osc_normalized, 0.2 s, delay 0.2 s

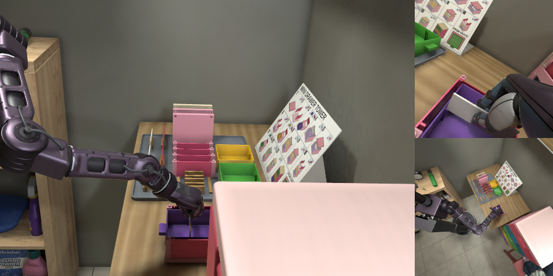R 270 -589 869, 25 7 -97, 61 -79 10, 0, tips 13 32 104, 20 43 106, 5 44 105, -9 36 48, -18 35 44. Base. Camera -496 -1172 1525, 74 53 -42, 60 -80 5

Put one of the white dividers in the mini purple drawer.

[0.001, 0.001, -0.037, 0.000, 0.000, 0.000, 0.99, 0.000, 0.000, 0.000, 0.000, 0.000, 0.000, 0.000, 0.000, 0.000, 0.000, 0.000, 0.000, 0.000, 0.000, 0.000, 0.000, 0.000, 0.000]
